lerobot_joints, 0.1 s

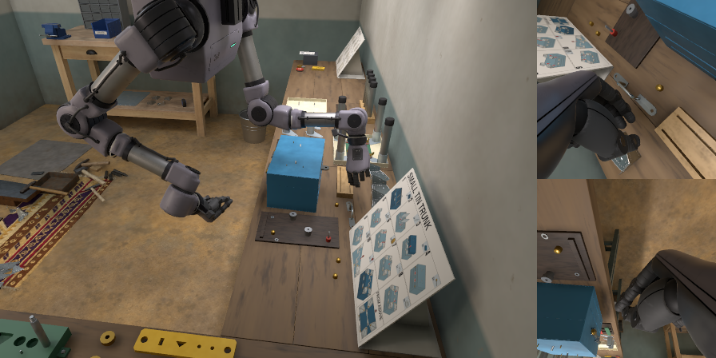R joints -56 2 122 59 -65 99, 96 -83 929, 43 90 -3, -26 8 -96, 0, tips 9 46 121, 20 48 125, 5 43 69, -12 41 60, -27 38 55. L joints 11 -6 86 12 -85 -94, 475 202 895, 21 31 -93, -2 95 32, 16, tips 15 -31 124, 22 -62 125, 5 -63 125, -11 -40 67, -27 -38 59. Torso joints 637. Base. Camera 464 -951 1623, -22 81 -55, 96 26 0
{"right_j1.pos": -55.5, "right_j2.pos": 1.7, "right_j3.pos": 122.2, "right_j4.pos": 59.1, "right_j5.pos": -64.9, "right_j6.pos": 98.8, "right_grip.pos": 0, "right_thumb_x.pos": 8.9, "right_thumb_y.pos": 45.5, "right_thumb_z.pos": 121.4, "right_index_x.pos": 20.4, "right_index_y.pos": 47.5, "right_index_z.pos": 124.7, "right_middle_x.pos": 5.0, "right_middle_y.pos": 43.5, "right_middle_z.pos": 68.6, "right_ring_x.pos": -11.5, "right_ring_y.pos": 41.2, "right_ring_z.pos": 60.2, "right_little_x.pos": -27.3, "right_little_y.pos": 38.4, "right_little_z.pos": 55.2, "left_j1.pos": 10.5, "left_j2.pos": -6.4, "left_j3.pos": 85.5, "left_j4.pos": 12.5, "left_j5.pos": -85.3, "left_j6.pos": -94.0, "left_grip.pos": 17, "left_thumb_x.pos": 15.0, "left_thumb_y.pos": -31.2, "left_thumb_z.pos": 124.3, "left_index_x.pos": 21.8, "left_index_y.pos": -62.4, "left_index_z.pos": 124.9, "left_middle_x.pos": 5.0, "left_middle_y.pos": -62.7, "left_middle_z.pos": 125.1, "left_ring_x.pos": -11.3, "left_ring_y.pos": -40.1, "left_ring_z.pos": 66.6, "left_little_x.pos": -27.0, "left_little_y.pos": -37.6, "left_little_z.pos": 59.2, "t1.pos": 637.0, "forward.pos": 0.0, "left.pos": 0.0, "turn_left.pos": 0.0}

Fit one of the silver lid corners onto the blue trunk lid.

{"right_j1.pos": -55.7, "right_j2.pos": 2.0, "right_j3.pos": 122.2, "right_j4.pos": 59.3, "right_j5.pos": -64.7, "right_j6.pos": 98.8, "right_grip.pos": 0, "right_thumb_x.pos": 10.6, "right_thumb_y.pos": 46.4, "right_thumb_z.pos": 121.4, "right_index_x.pos": 20.5, "right_index_y.pos": 47.0, "right_index_z.pos": 124.5, "right_middle_x.pos": 5.0, "right_middle_y.pos": 43.5, "right_middle_z.pos": 69.3, "right_ring_x.pos": -11.5, "right_ring_y.pos": 41.3, "right_ring_z.pos": 60.1, "right_little_x.pos": -27.3, "right_little_y.pos": 38.4, "right_little_z.pos": 55.1, "left_j1.pos": 10.4, "left_j2.pos": -6.6, "left_j3.pos": 85.5, "left_j4.pos": 12.1, "left_j5.pos": -85.2, "left_j6.pos": -94.0, "left_grip.pos": 17, "left_thumb_x.pos": 14.9, "left_thumb_y.pos": -31.0, "left_thumb_z.pos": 124.3, "left_index_x.pos": 21.7, "left_index_y.pos": -62.4, "left_index_z.pos": 124.9, "left_middle_x.pos": 5.0, "left_middle_y.pos": -62.2, "left_middle_z.pos": 125.3, "left_ring_x.pos": -11.3, "left_ring_y.pos": -40.2, "left_ring_z.pos": 66.6, "left_little_x.pos": -27.0, "left_little_y.pos": -37.6, "left_little_z.pos": 59.1, "t1.pos": 637.0, "forward.pos": 23.8, "left.pos": 29.3, "turn_left.pos": 4.5}
